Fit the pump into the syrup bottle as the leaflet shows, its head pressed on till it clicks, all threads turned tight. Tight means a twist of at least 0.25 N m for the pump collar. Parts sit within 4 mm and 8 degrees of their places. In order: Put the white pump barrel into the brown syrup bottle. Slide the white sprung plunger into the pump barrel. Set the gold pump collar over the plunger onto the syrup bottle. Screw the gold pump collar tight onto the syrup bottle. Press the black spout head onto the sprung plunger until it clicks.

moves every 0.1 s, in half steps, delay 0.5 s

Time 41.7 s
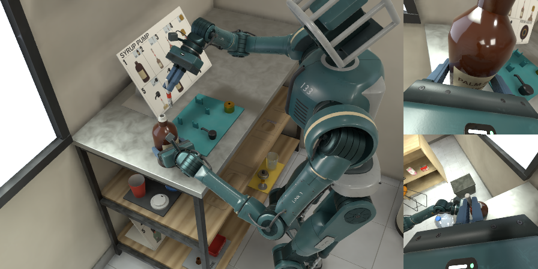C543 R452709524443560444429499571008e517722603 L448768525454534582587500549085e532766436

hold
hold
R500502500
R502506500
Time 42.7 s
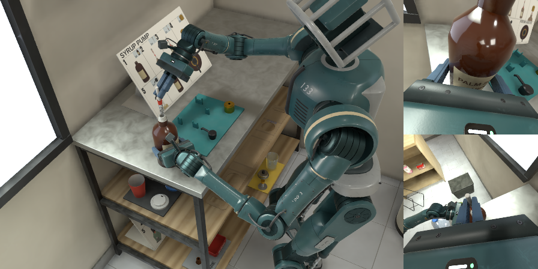C543 R448713522443561445429498571008e516723601 L448768525454534582587500549085e532766436

hold
hold
hold
hold
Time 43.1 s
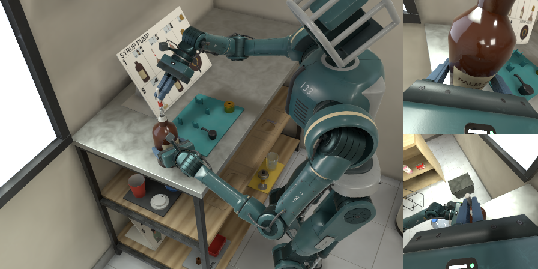C543 R448714522443561445429497571008e516724601 L448768525454534582587500549085e532766436

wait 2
R500498500
R500496500
R499494498
R498496493
R499502496
R500508498
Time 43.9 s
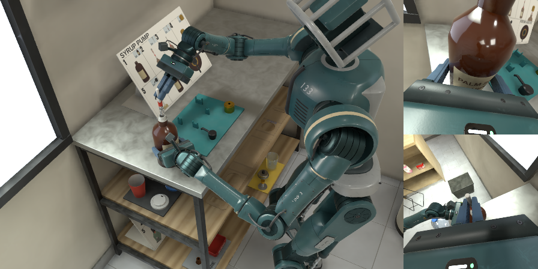C543 R448714522443561445429498571008e516724601 L448768525454534582587500549085e532766436

R500512500
R500512500
R500510500
R500506500
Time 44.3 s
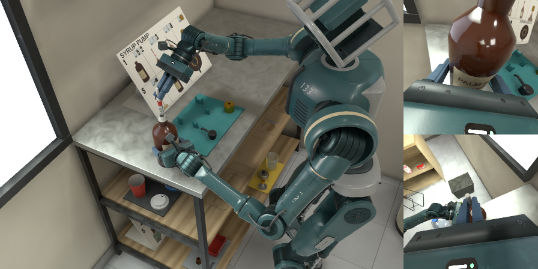C543 R447713521443562445429498571008e515723600 L448768525454534582587500549085e532766436

hold
hold
R500522502
R500544502498502500500
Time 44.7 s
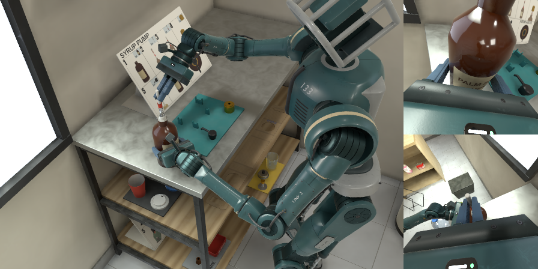C543 R447716521443561445429498571008e516725601 L448768525454534582587500549085e532766436

R501554502
R501550502
R500540500
R500528500
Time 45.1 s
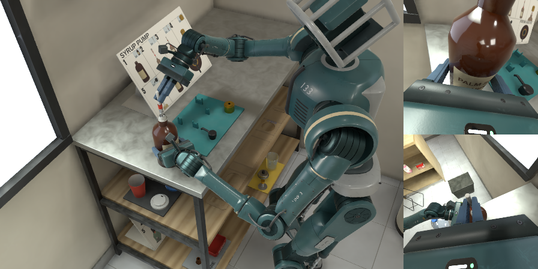C543 R447716521443561445429498571008e517726601 L448768525454534582587500549085e532766436

R500516500
R500510500
hold
hold
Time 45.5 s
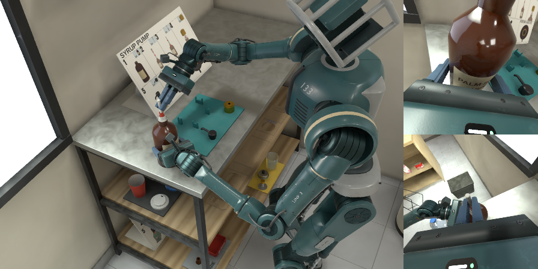C543 R447727521443561445430499571008e520731603 L448768525454534582587500549085e532766436

R500502500500500500522
hold
hold
hold
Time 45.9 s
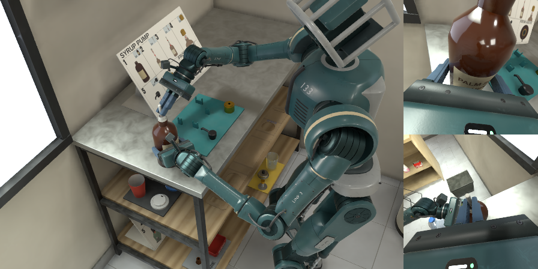C543 R447730521443561445430498571008e521732603 L448768525454534582587500549085e532766436

hold
hold
R502496500500500500510
R510484509
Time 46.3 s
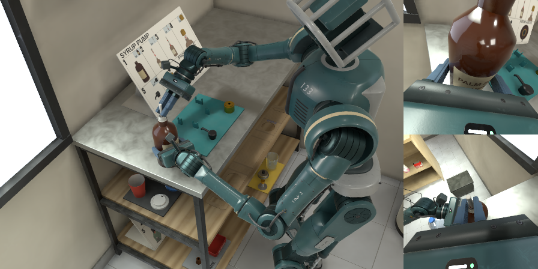C543 R447731521443561445430498571023e521733603 L448768525454534582587500549085e532766436

R520472519502500499528
R536462538503500497500
R553462554506502493500
R565494570512506484500
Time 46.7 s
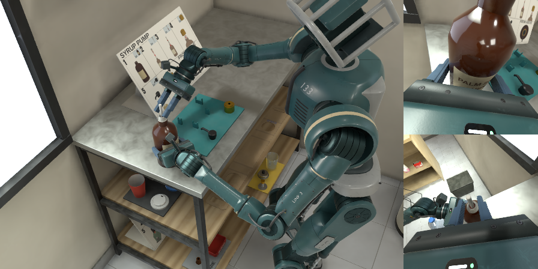C543 R448730521443561445430498571030e521733603 L448768525454534582587500549085e532766436

R570532577516508475500
R573560580520508470500
R573572580522508468500
R573578580524510469500
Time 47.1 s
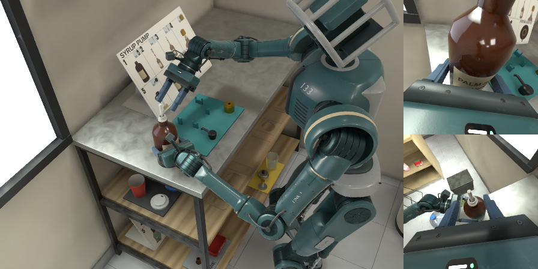C543 R455723529444563447430498572058e524729609 L448768525454534582587500549085e532766436

R573578580522510468500
R575576580523510466500
R575576580523510466500
R575574580524510469500
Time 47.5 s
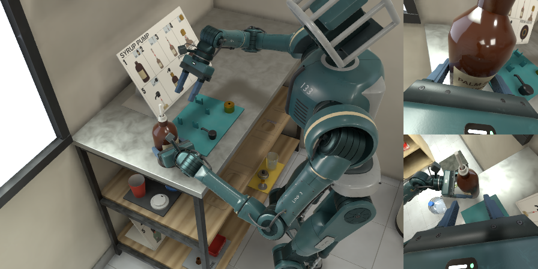C543 R470733546455580460435501576058e534726620 L448768525454534582587500549085e532766436

R573572580524510469500
R573570580522510468500
R570566575520508470500
R556552559516506477500
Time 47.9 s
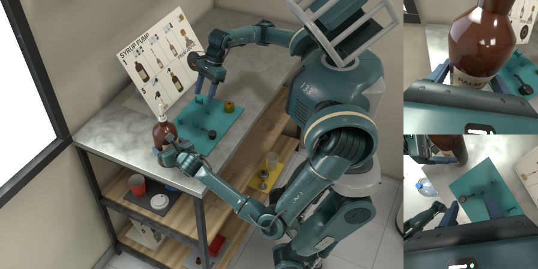C543 R486750563473593477442503581058e547724629 L448768525454534582587500549085e532766436

R538536540512506484500
R520518519508504492500
R506506508
hold
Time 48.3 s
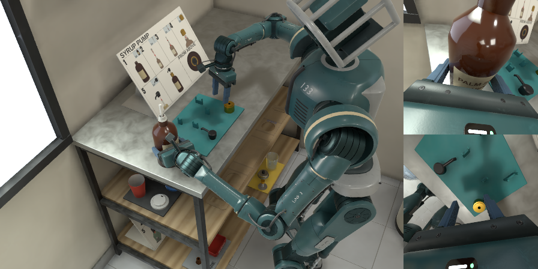C543 R501765580493600494448501585058e558721634 L448768525454534582587500549085e532766436

hold
hold
R500516500
R501534502
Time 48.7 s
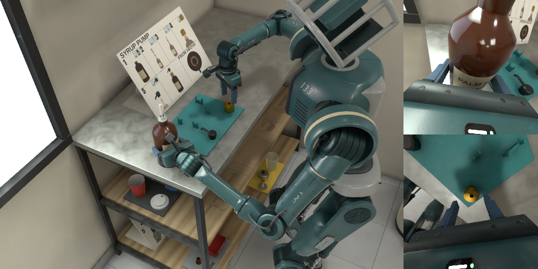C543 R506770585500600500450500587058e561720636 L448768525454534582587500549085e532766436

R501550502
R501556502
R502546500
R502530500
R500514500498500501500
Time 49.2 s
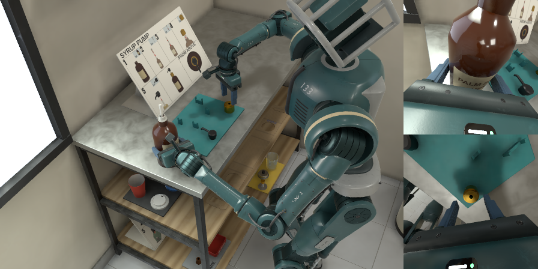C543 R506773585500600500450500587058e562721635 L448768525454534582587500549085e532766436

hold
hold
R498500500
hold
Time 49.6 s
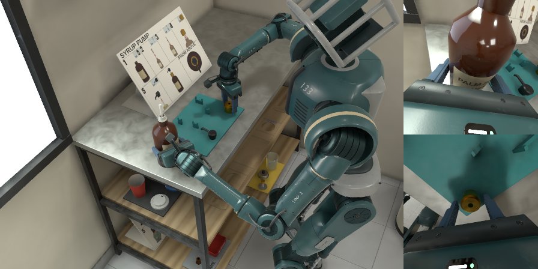C543 R506783586500600500450500587058e563723635 L448768525454534582587500549085e532766436

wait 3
R499500498
hold
R498500500502500500500
R498500500
hold
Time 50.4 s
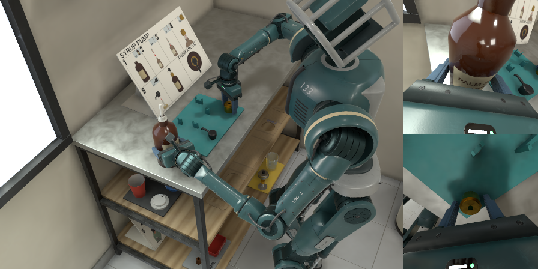C543 R506784586500600500450500587058e563723635 L448768525454534582587500549085e532766436

hold
hold
hold
R500500500500500500460
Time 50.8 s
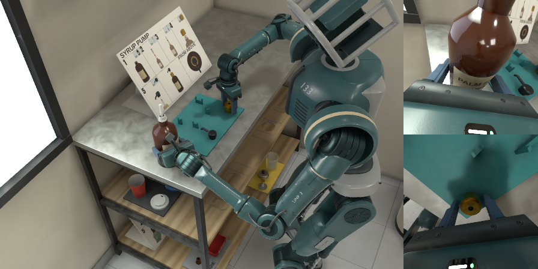C543 R506784585500600500450500587058e562724635 L448768525454534582587500549085e532766436

R500500500500500500460
R500500500500500500460
R500500500500500500460
R500500500500500500490
R500500500500500500490
R500490500500500500490
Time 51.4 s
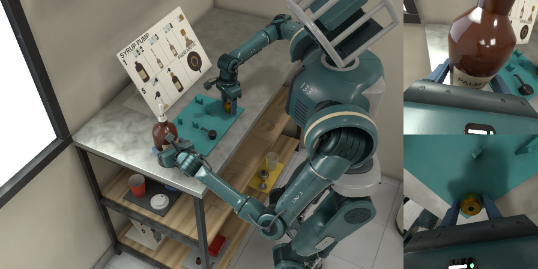C543 R506784585500600500450500587045e562724635 L448768525454534582587500549085e532766436

R500472500500498500500
R495444495500492500500
R487420486500482498500
R476406473500464498500
R462404460500446500500
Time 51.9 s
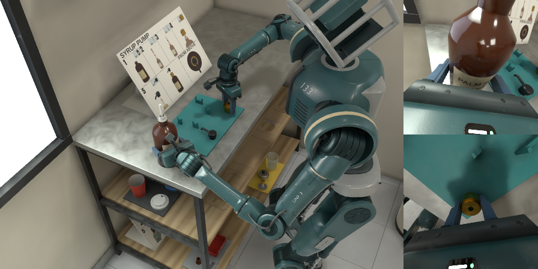C543 R506783585500600500450500587041e562724635 L448768525454534582587500549085e532766436

R453406449498432500500e413482470
R448408444499424498500e405452468
R446410444500422500500e410430466
R446410442500420502500e420418464
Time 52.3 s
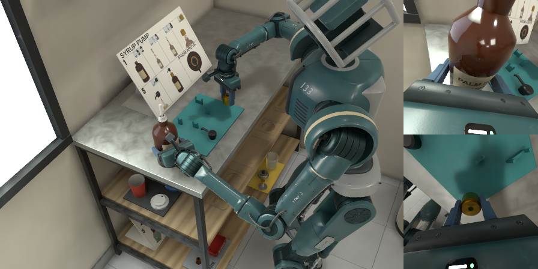C543 R503767582500600500438500578041e557722634 L448768525454534582587500549085e532766436

R446410442500420500500e429410460
R444412441498420500500e438404452 Le500498500
R443418439498420500500e447402446
R440426436500418502500e454404437
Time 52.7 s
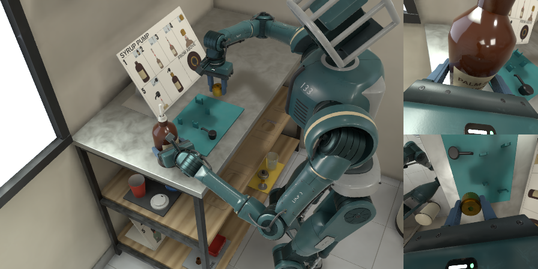C543 R493747571500600500406500535041e538714627 L448768525454534582587500549085e532766436

R437434431500418502500e454424427
R435444429498418501500e456440419
R434456426498418500500e454462410
R428466425500416502500e454478402
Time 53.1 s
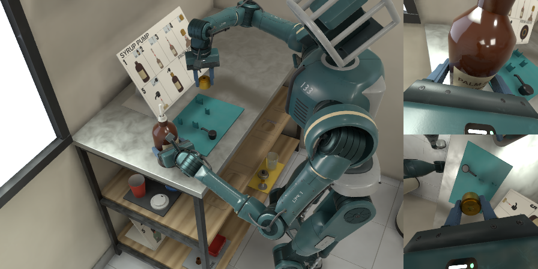C543 R481729558501600500403501476041e524694616 L448768525454534582587500549085e532766436

R427480420500418502500
R425490418500420502500
R434498426500430502500
R450504444500448502500
